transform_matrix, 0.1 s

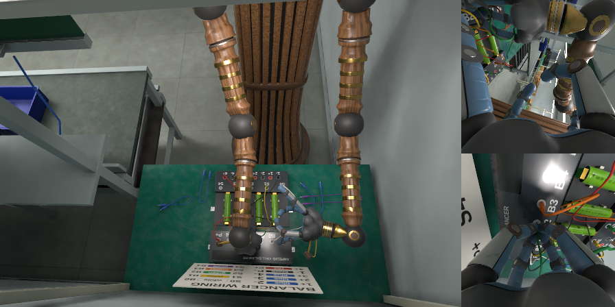R 793 -120 129, -7 8 -99, -84 54 11, 5, tips 0 -12 180, 11 0 181, 1 13 180, -13 3 182. L 722 -6 327, -26 -94 -21, 78 -34 54, 21, tips 0 20 163, 143 0 160, 0 -20 163, -146 0 157. Base. Camera 934 -63 1466, -39 -11 -92, -4 99 -10
right matrix: -0.545 -0.835 -0.075 0.793 -0.838 0.539 0.078 -0.120 -0.025 0.105 -0.994 0.129; gripper: 0.005; thumb: 0.000 -0.012 0.180; index: 0.011 0.000 0.181; middle: 0.001 0.013 0.180; ring: -0.013 0.003 0.182
left matrix: 0.574 0.776 -0.262 0.722 0.023 -0.335 -0.942 -0.006 -0.818 0.535 -0.210 0.327; gripper: 0.021; thumb: 0.000 0.020 0.163; index: 0.143 0.000 0.160; middle: 0.000 -0.020 0.163; ring: -0.146 0.000 0.157
base: 0.000 0.000 0.000

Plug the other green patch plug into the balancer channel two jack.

right matrix: -0.544 -0.836 -0.073 0.793 -0.839 0.539 0.078 -0.119 -0.026 0.104 -0.994 0.124; gripper: 0.000; thumb: 0.000 0.007 0.168; index: -0.019 0.000 0.161; middle: 0.000 -0.015 0.161; ring: 0.019 0.000 0.160
left matrix: 0.575 0.775 -0.262 0.721 0.024 -0.336 -0.942 -0.006 -0.818 0.535 -0.212 0.328; index: 0.147 0.000 0.156; middle: 0.000 -0.021 0.163; ring: -0.146 0.000 0.158
